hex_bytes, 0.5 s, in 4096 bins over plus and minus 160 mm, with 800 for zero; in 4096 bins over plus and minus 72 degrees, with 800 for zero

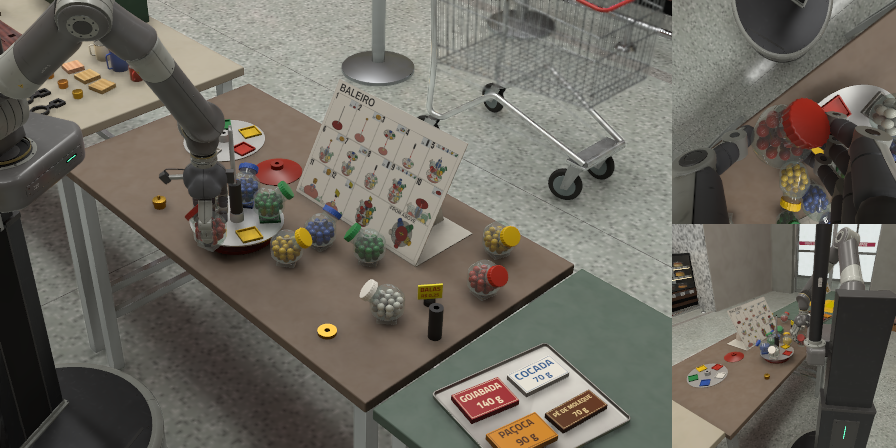R -308 1348 1908, -2 100 3, -3 -3 100, 71, tips 0 -50 176, 30 38 178, 0 44 178, -30 33 178. Base. Camera 1493, -1 58 82, 100 1 0

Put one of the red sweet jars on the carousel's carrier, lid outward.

883A3F7BA80D838439A1F800800800800800800800800800800800800800800800
